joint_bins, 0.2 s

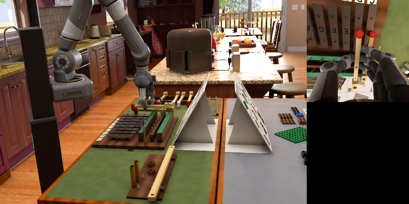R joints 30 18 8 135 -6 29 -89, 416 -129 119, 5 4 -100, 53 85 6, 11, tips 0 -20 176, 30 15 178, 0 14 178, -30 13 178. Torso joints 787. Base. Camera -164 -1785 627, 34 90 -27, 93 -37 -6

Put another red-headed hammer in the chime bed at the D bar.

128 131 128 128 128 125 129 0 128 128 128 128 128 128 128 128 128 128 128 128 128 128 128 128
